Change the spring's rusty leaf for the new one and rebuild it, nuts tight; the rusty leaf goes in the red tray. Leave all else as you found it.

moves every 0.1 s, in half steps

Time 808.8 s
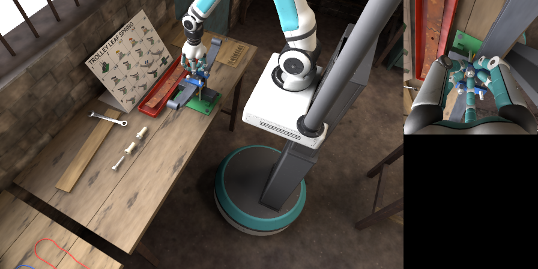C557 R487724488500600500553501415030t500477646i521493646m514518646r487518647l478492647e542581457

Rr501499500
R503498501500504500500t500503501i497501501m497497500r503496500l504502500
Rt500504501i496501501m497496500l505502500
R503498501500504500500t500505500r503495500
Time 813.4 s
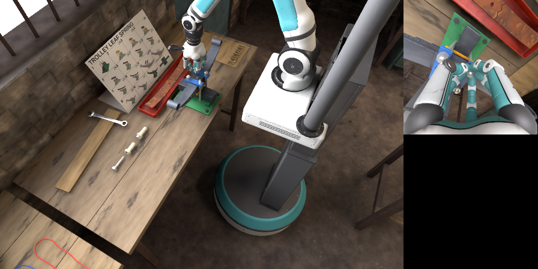C557 R487724488500600500579500561011t500486645i511494644m510508644r494513645l487493645e542581457

R506494500500536500500t501513492i485514487m481491487l521507485
R506494500500528500500
R506494500500526500500t501513492i485514488r501474485l522508485
R506494500500526500500
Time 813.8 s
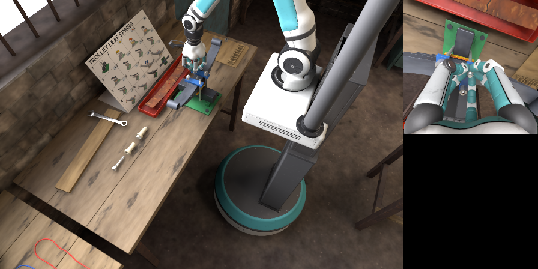C557 R487724488499600500591501541011t500486645i511494644m510508644r494513645l487494645e542581457

R503498501500498500500
Rt501513492i486515488m480492487l522506484
Rt501513492i487515488r500473484l522506485
Rt501512492
Rt501512492
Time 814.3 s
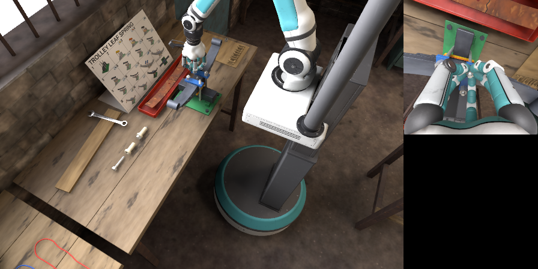C557 R487724488500600500591500542011t500486644i511496644m509508644r494513645l486494645e542581457

Rt501510494i488511490m483493489r505478486l519506487
Rt500504498i495505497m493496497r501490496l508502496
R504498499500500500500t500499500i500499500m501500500r499500500l500500501
R504498501500498500500i501500500r499500500l499500500
R504498501500496500500t500499500m500501500r499500500
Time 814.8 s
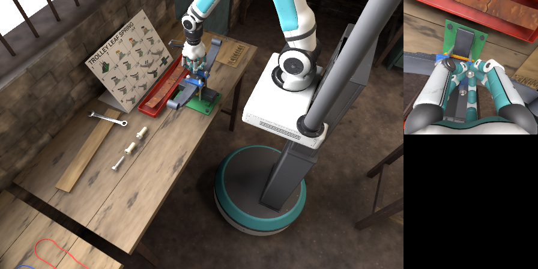C557 R487724488500600500590500544015t500484645i513494645m511508644r494515646l484493646e542581457

R504500499500496500500i501501499m499501499l500500499
R504500499500496500500t500498499i502501499m500503499r498501499l498500499
R503498501501496502500t500494500i507499500m502507500r494505500l494499500
R503498501t500491501i509499502m503510502r492506501l493499501
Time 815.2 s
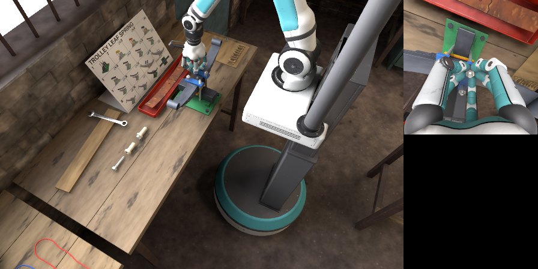C557 R487724488499600500589501546022t500480645i517494644m512513644r491517645l481493645e542581457

R503498501500500500500t500494501i508498502r494504501
Rt500497501i505499502
Rt500499501i503499501r498501500l498500501
R502484499t500499501
